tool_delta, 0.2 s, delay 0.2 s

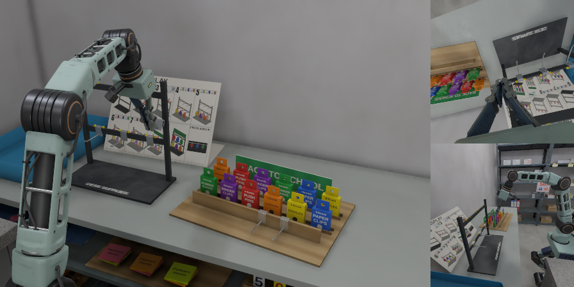R -193 528 1250, 16 92 34, -90 0 43, 2. Base. Camera 780, 0 43 90, 100 1 0

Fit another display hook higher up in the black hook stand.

R488596471497480499498 B500500500
